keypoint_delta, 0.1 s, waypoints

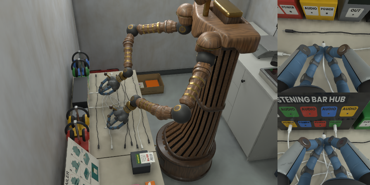R -299 1293 1591, -79 60 -11, 32 56 76, 6, tips 0 -12 180, 13 0 180, 1 13 179, -13 -1 179. L -201 1323 1238, -68 72 -15, -65 -49 58, 4, tips 0 10 178, 10 0 177, 2 -13 178, -12 2 179. Base. Camera 1381, 0 63 77, 100 -1 0

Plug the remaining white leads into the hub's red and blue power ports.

R464534483500499501495493492t500501500i498500499m492488494r512507494 L500500500502502498496498503t500492496i490500494m497515491r514497492 B500500500
